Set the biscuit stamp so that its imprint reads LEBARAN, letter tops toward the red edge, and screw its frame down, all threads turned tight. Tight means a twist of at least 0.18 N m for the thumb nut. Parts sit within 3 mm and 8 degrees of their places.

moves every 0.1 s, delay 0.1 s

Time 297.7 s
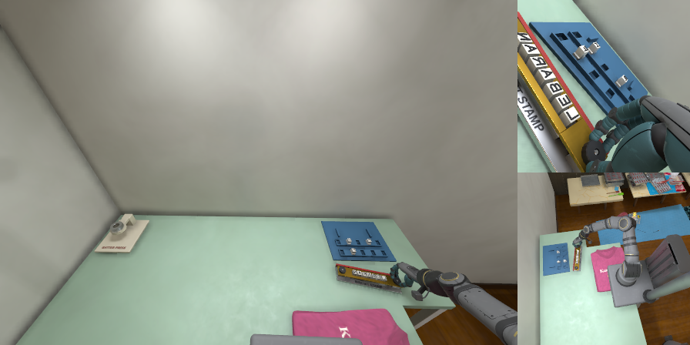C535 R632681337500600500495500600016t508525603i522553605m504554605e603588257

R500500501500500500500
Rt513531485m501487494
hold
hold
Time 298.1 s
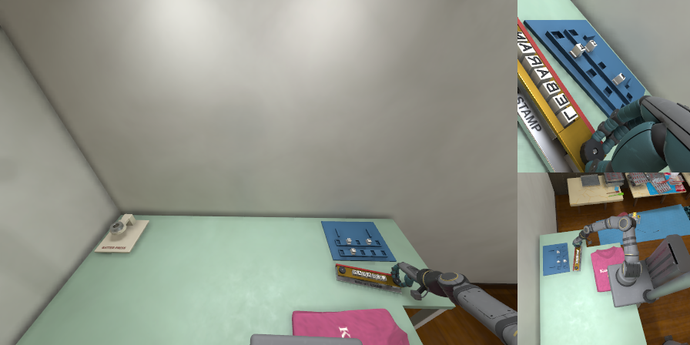C535 R633681337500600500497500600016t510525604i519555605m505552604e603588256

hold
R496500500499505500500i498482493m499488495
R495500499499510501500t511530486m499489495
R495500499499513501500
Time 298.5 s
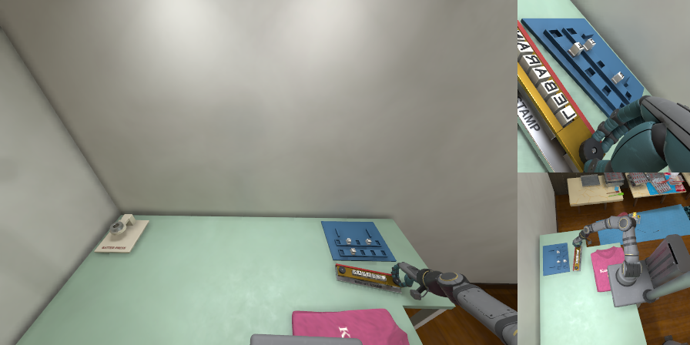C535 R632681337500600500500500600016t510525604i519555605m505553605e603588257

R496500500499514501500
R496500500499514500500
R497500501500512500500t515529486i498483493
R498500501500509500500
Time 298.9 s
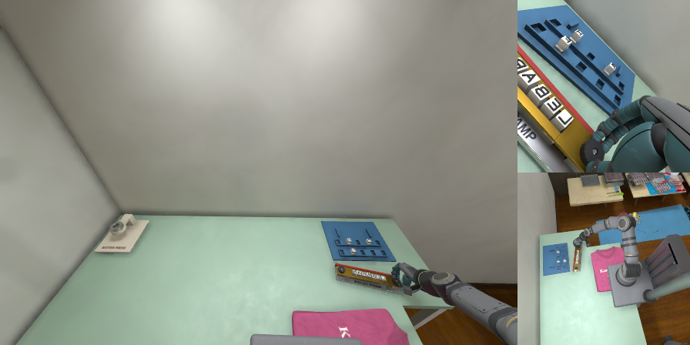C535 R632681336500600500519501598016t508525603i519554605m505553605e600582260

R498500501500506500500
R498499501499504500500
R499499501499504500500t516530486
R500500501500500500500
